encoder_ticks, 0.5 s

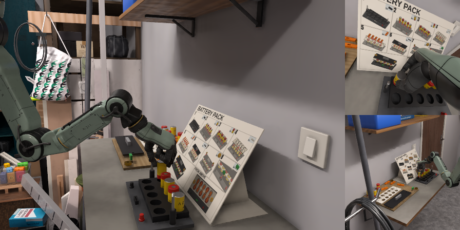R joints 74 20 104 18 -88 1, 339 -534 97, 23 11 -97, 44 -90 0, 15, tips 20 32 149, 20 79 150, 8 54 76, -14 52 68. Torso joints 670. Base. Camera -422 -1006 453, 85 49 -20, 50 -87 2
2885,2271,3236,2250,1047,2056,15,20,32,149,20,79,150,8,54,76,-14,52,68,670,0,0,2048

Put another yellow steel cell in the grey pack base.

2886,2265,3225,2252,1062,2048,0,22,45,146,22,66,147,8,54,76,-14,52,68,670,0,0,2048
